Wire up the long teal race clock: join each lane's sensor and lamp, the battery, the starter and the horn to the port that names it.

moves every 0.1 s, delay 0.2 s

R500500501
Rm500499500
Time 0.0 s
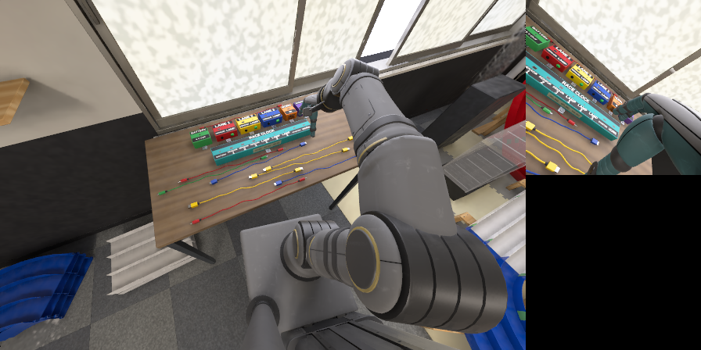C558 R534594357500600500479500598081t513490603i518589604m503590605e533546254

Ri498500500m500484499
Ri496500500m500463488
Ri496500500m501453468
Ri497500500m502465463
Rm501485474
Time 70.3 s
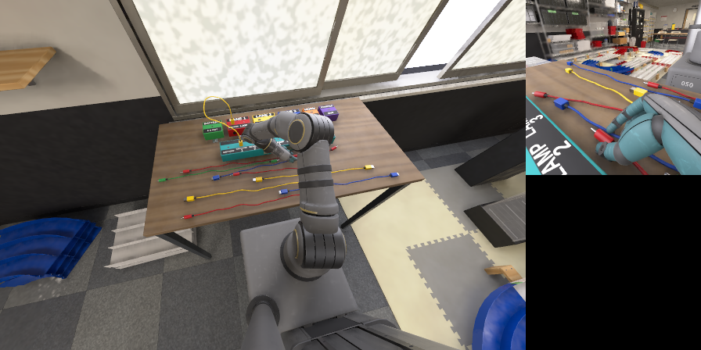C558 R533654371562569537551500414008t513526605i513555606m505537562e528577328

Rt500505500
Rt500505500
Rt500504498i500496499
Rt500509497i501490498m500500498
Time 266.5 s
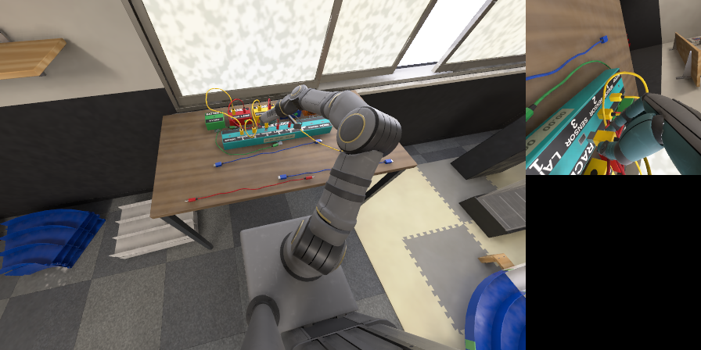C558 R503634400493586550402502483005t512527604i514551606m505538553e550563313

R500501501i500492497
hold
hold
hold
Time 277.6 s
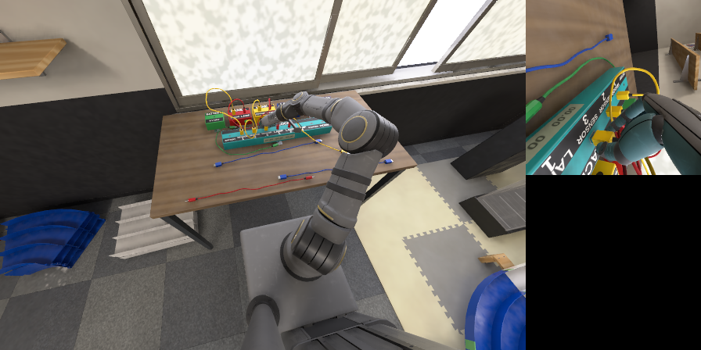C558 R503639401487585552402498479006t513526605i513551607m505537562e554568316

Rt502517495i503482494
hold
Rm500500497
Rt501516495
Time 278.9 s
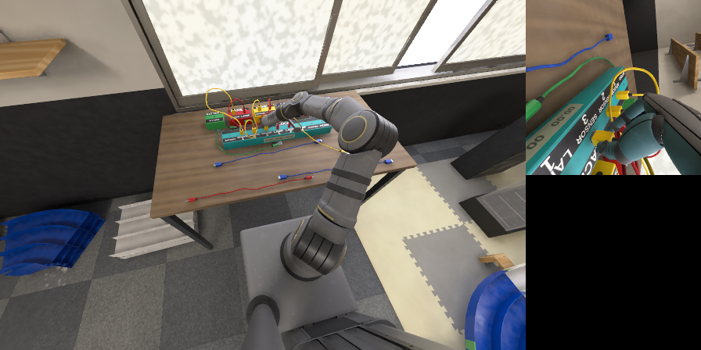C558 R503639402487585552402498479005t513527605i513550606m505537554e554568316

Rt503525490i505474488
Rt505535481i508465478
R502502501t505536480i508464477
R502503501t505536480
R502505501
R502507501t505536480i508463476
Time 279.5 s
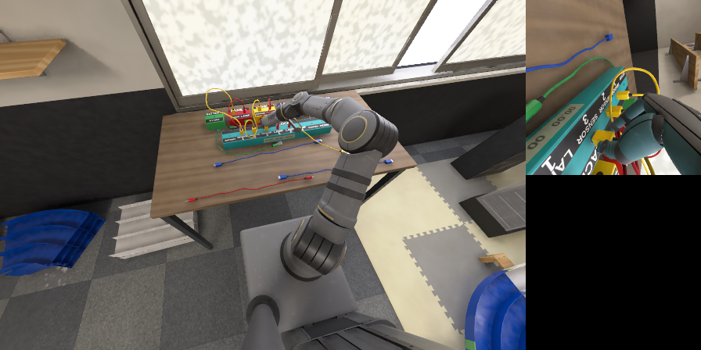C558 R503639402487585552402498479003t513528604i513549606m505537553e554568316

R502509501
R503511501
R503512501499500499500
R503514501
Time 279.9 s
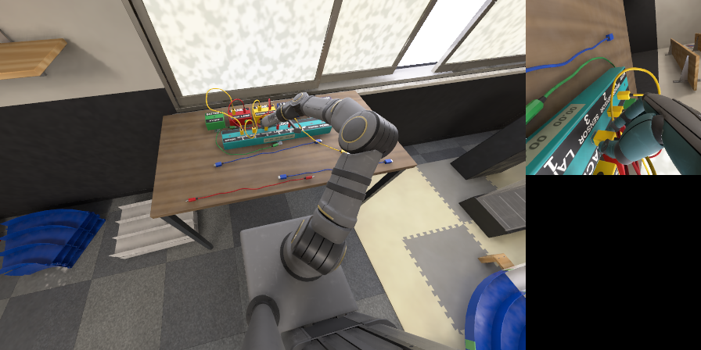C558 R503640402487584552402498479003t511528604i513550606m505537553e554568317

R503512502
R503514502
R503513502
hold
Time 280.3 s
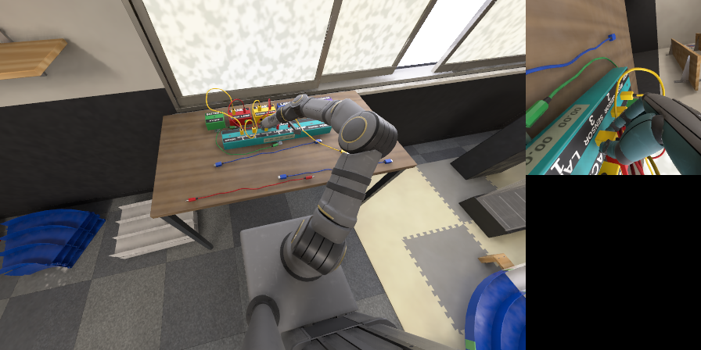C558 R504642402487585552402498479002t509529604i513550606m505537553e555569318

R503511503
hold
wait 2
R501505502t505519493i504478491
R501502501t501500500i500499500
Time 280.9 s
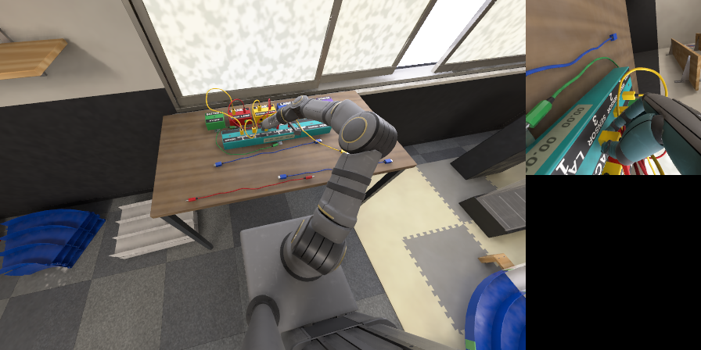C558 R504642402487585552402498479002t508530603i513551606m505537553e555570318

R501501501t500499500i500501500
Rt500498500i500501500
Rt500498500i500501500
Rt500498500i500501500
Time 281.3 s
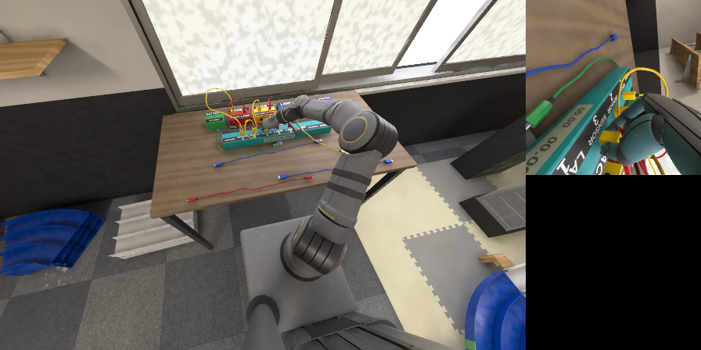C558 R504642401488585551402498479005t508528604i512554607m505537553e555569317

Rt502492500i500507498m500500502
Rt503493501i500507498m500499506
Rt504495501i500507498m500500505
Rm500500502
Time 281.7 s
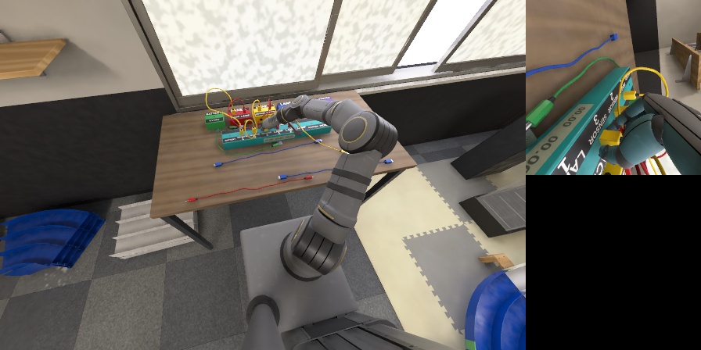C558 R504643401488585551402498479012t509523604i512557606m505537554e555569317

Ri500499500m500500502
R500499499t502500500i500497501m500500504
R501496496t502500500
R503491492t502500500m500500502
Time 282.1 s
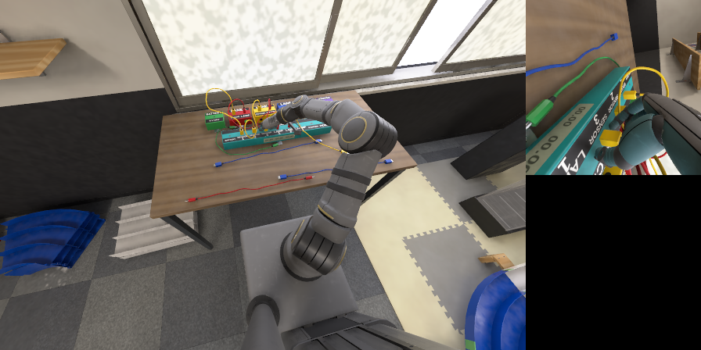C558 R504643401488585551402499479016t511520604i512561605m505537559e555569317

R504480485m500500501
R506470477m500500501
R506463469
R508462462
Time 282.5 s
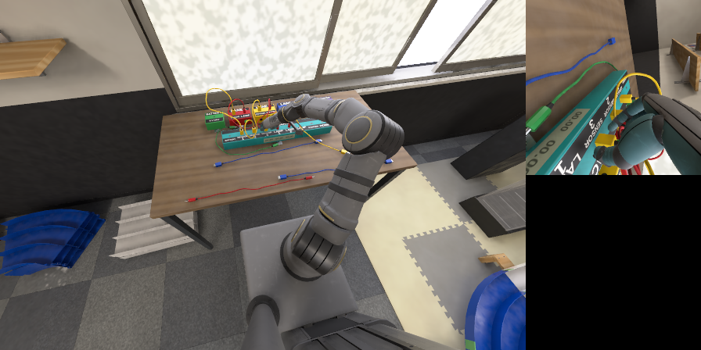C558 R505639398488585551402499479015t513520604i513559605m505537562e555567314

R509463456
R510465453
R509470456
R508477463
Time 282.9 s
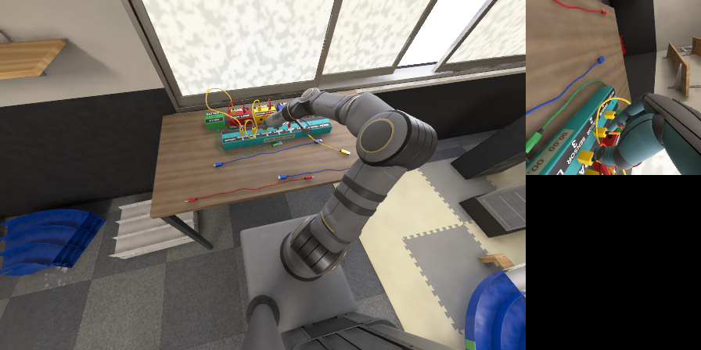C558 R508626385488585552402499479015t513520604i513559605m505537562e554556301

R505487477
hold
hold
hold
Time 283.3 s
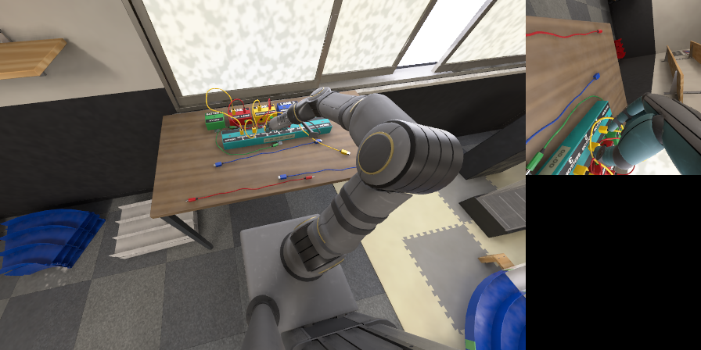C558 R510618374488585552402499479015t513520604i513559605m505537562e546547286

B500499500
B504493500
B510481500
R502500502 B518468499
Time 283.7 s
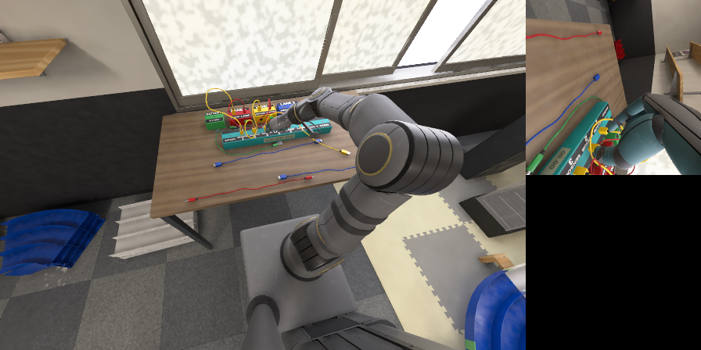C558 R510618373488585551402499479015t513520604i513559605m505537562e545547285

B523457499
B527450499
B529446499
B529447499
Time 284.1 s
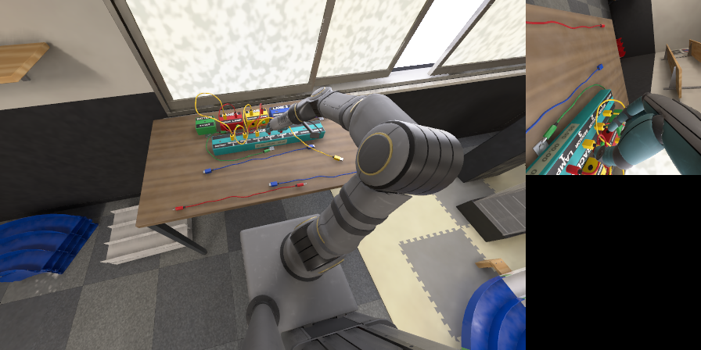C558 R510618373488585551402499479015t513520604i513559605m505537562e543547284

B526451499
B521460499
B515472500
B508487500
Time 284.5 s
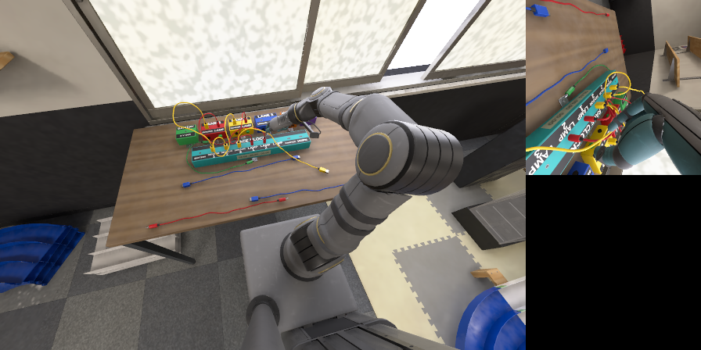C558 R510618373488585551402499479015t513520604i513559605m505537562e543547283

hold
hold
hold
hold
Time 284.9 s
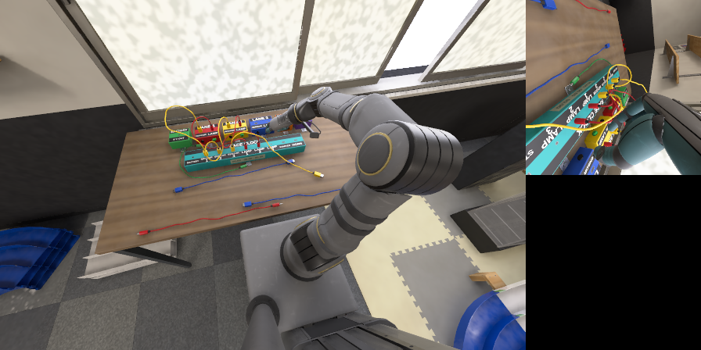C558 R510618373488585551402499479015t513520604i513559605m505537562e545547285

hold
hold
R507504496498493499500
R515509491495485498500
R525516486492476497500
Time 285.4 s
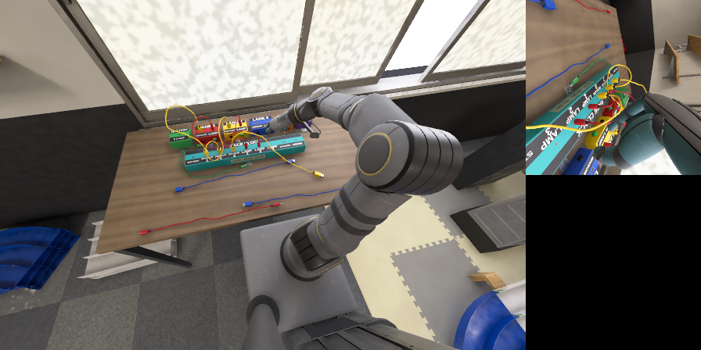C558 R510618373488585551402499479015t513520604i513559605m505537562e545547285

R530521483488472495500
R531523482485470492500
R529523483482471488500
R526522485480473484500
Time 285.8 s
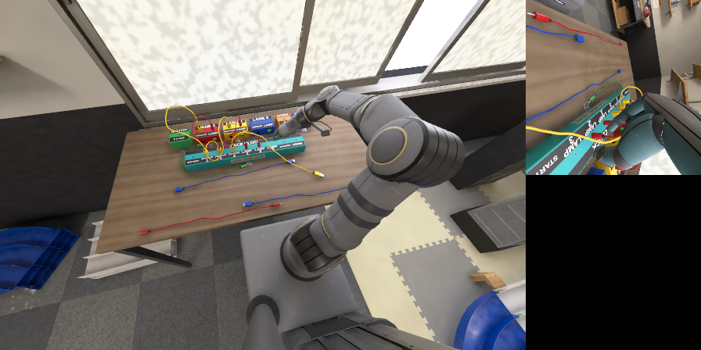C558 R518624368479590538411499454015t513520604i513559605m505537562e553551291

R523521487479476481500
R519519488479478478500
R516517489479480476500
R514515490480481473500
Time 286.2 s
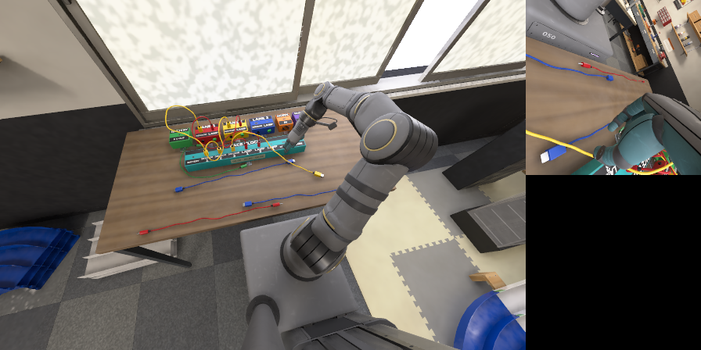C558 R527631362488599511430499429015t513520604i513559605m505537562e558559303

R513514491481483471500
R512514491483484470500
R511514491484484469500
R510514491485485469500
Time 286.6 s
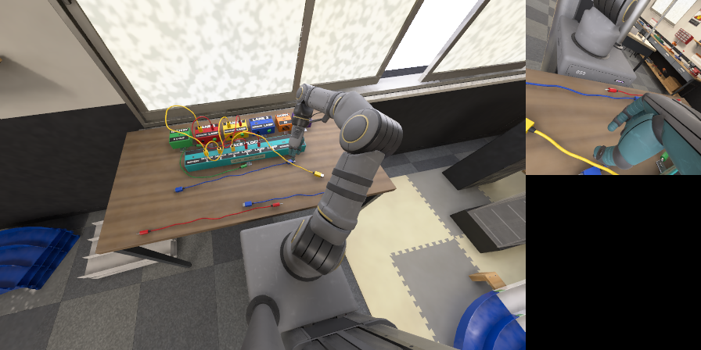C558 R533637357518598488447499415015t513520604i513559605m505537562e553565314

R510514491486485468500
R510515491487486467500
R509515490489486467500
R508513491491488470500
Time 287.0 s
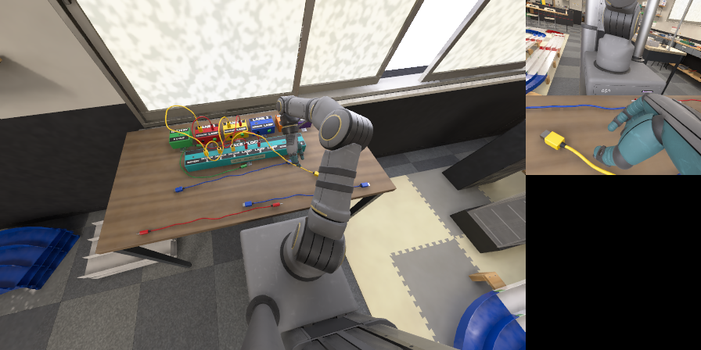C558 R538641354554581478463500407015t513520604i513559605m505537562e545571322

R507510493493490476500e475512510
R505506496496493485500e481506505
hold
R501500499500499498500
